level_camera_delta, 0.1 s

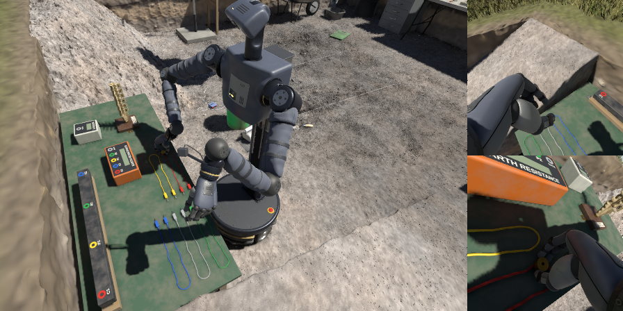R -370 1075 1039, 1 100 0, -97 1 26, 22, tips 15 28 124, 24 65 126, 6 65 126, -10 40 66, -21 39 59. L -119 704 416, -50 86 -8, -21 -3 98, 8, tips 15 -30 124, 16 -63 125, 6 -44 74, -10 -40 66, -21 -39 60. Base. Camera 1831, 3 72 69, 100 -4 0

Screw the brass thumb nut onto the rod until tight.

R500500500500500500483t501513497i499495498m500495498r500500497l500500497 L500500500500500500499t500500500i500501500m500500500r500500500l500500500 B500500500
